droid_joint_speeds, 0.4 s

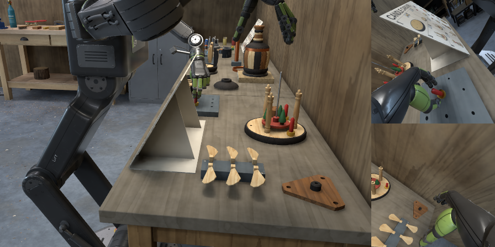R joints 98 54 -66 120 -105 98 -119, 448 -203 375, 0 0 -100, 100 0 0, 96, tips 15 -12 123, 21 106 124, 4 106 125, -13 107 122, -28 104 102. L joints 66 100 -100 123 117 -42 -77, 251 336 77, 0 0 -100, -26 97 0, 32, tips 15 -23 124, 24 -70 125, 7 -71 125, -10 -40 66, -22 -39 59. Torso joints 454. Base. Camera 362 -1007 464, -11 93 -36, 99 12 1

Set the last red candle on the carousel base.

[0.00, 0.00, 0.00, 0.00, 0.00, 0.00, 0.00, 0.00, 0.000, 0.000, 0.000, 0.000, 0.000, 0.000, 0.000, 0.000, 0.000, 0.000, 0.000, 0.000, 0.000, 0.000, 0.000, 0.00, 0.00, 0.00, 0.00, 0.00, 0.00, 0.00, 0.83, 0.000, -0.007, 0.000, 0.000, 0.012, 0.000, 0.000, 0.012, 0.000, 0.000, 0.000, 0.000, 0.000, 0.000, 0.000, 0.000, 0.000, 0.000, 0.000]
